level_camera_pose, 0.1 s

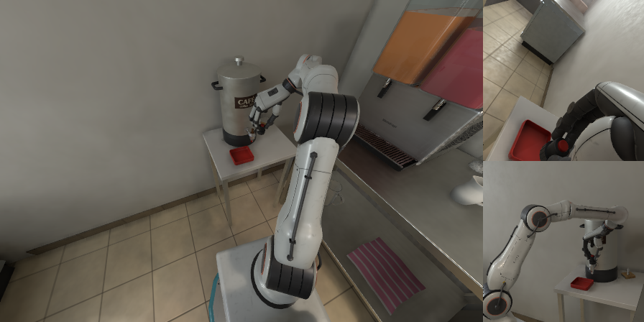R 103 467 652, -10 99 10, -98 -8 -20, 20, tips 22 46 176, 34 88 178, 9 87 178, -15 60 80, -31 60 72. Base. Camera 692, 0 74 67, 100 0 0
R526617413490599510402492480020t500500500i500500500m500500500r500500500l500500500 B500500500

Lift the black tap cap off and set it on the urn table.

R533624410494599509401493508005t501516496i498490497m500492496l501499501
